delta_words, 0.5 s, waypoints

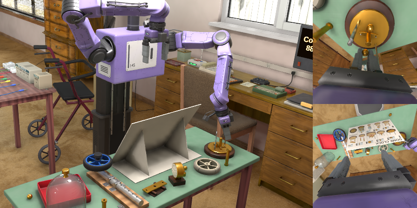R 18 376 1538, 0 100 0, 75 0 66, 94. L 406 792 1699, 31 95 1, -2 0 100, 19. Base. Camera 884, 2 35 94, 100 -6 0

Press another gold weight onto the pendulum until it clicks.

R right 1 near 1 L left 4 down 17 away 4 tipaway 0 close 19 B500500500
